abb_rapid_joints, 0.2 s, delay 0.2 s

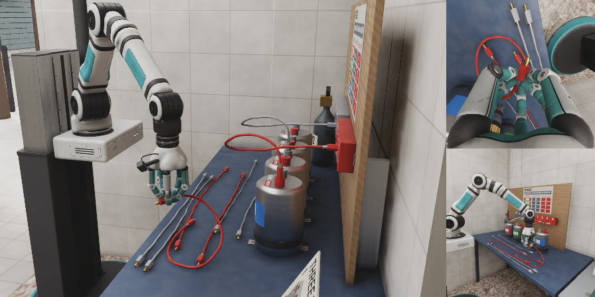R joints 40 29 97 0 53 -145, 483 -359 160, 0 0 -100, -25 97 0, 11, tips 0 -19 147, 14 3 144, 3 7 140, -6 12 144, -13 -7 144. Torso joints 605. Base. Camera 868 -1380 635, -21 93 -29, 97 23 0
MoveAbsJ [40.3,29.0,97.5,-0.1,53.5,-144.6], vmax, fine, tool0;
g_MoveTo 11.3;
Set_thumb [0.0,-19.2,146.5];
Set_index [14.2,3.3,144.0];
Set_middle [3.0,7.2,140.4];
Set_ring [-6.5,12.3,144.1];
Set_little [-12.5,-7.3,143.9];
Set_torso [605.0];
Set_base [0.0,0.0,0.0];

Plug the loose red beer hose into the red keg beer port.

MoveAbsJ [39.9,21.4,97.2,-0.2,61.4,-117.3], vmax, fine, tool0;
g_MoveTo 0.3;
Set_thumb [0.0,-1.4,136.6];
Set_index [-6.5,2.3,131.3];
Set_middle [-2.8,-3.6,132.8];
Set_ring [3.5,-4.4,132.3];
Set_little [4.3,1.7,132.1];
Set_base [0.2,0.0,0.0];
